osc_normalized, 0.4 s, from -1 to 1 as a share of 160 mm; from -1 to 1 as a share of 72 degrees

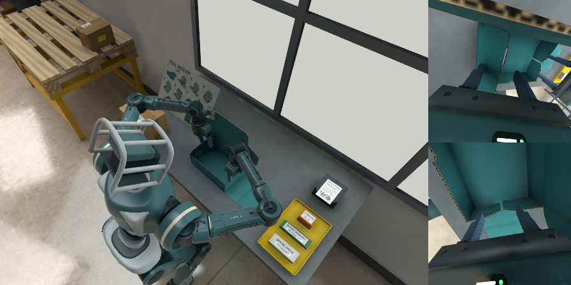R 445 -128 85, 1 1 -100, 100 -1 1, 68. L 455 84 138, -1 -33 -94, -3 -94 33, 64. Base. Camera -117 -547 1234, 43 43 -79, 70 -71 -1

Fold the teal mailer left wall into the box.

[0.000, 0.000, 0.000, 0.000, 0.000, 0.000, -0.24, 0.010, 0.526, 0.030, 0.075, -0.002, 0.002, 0.13, 0.000, 0.000, 0.000]
